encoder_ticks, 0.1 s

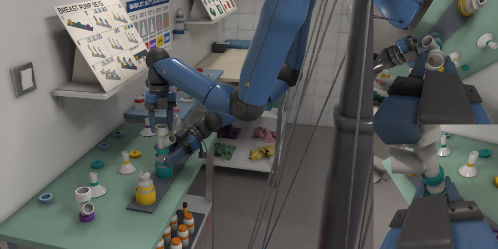R joints -26 -4 71 85 -24 -96, 467 77 887, 57 73 -39, 79 -61 1, 47. L joints -19 11 101 0 -112 141, 469 79 1005, 0 0 -100, 85 53 0, 46. Torso joints 831. Base. Camera 44 1126 1485, 28 -88 -39, -95 -30 -2
1747,2005,2855,3020,1778,957,47,1827,2170,3196,2045,776,3653,46,831,0,0,2048

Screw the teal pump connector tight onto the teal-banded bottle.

1747,2005,2852,3022,1779,954,37,1827,2170,3191,2045,781,3750,36,831,0,0,2048
